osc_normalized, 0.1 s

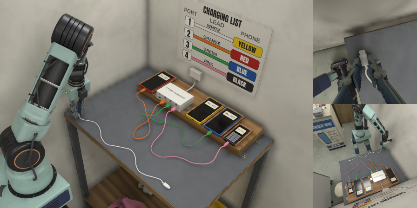R 370 244 872, 0 17 -98, 100 0 0, 15. Base. Camera -196 -740 1843, 56 52 -65, 69 -72 2

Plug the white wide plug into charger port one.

[0.000, 0.000, 0.037, -0.001, -0.004, -0.015, 1.00, 0.000, 0.000, 0.000]
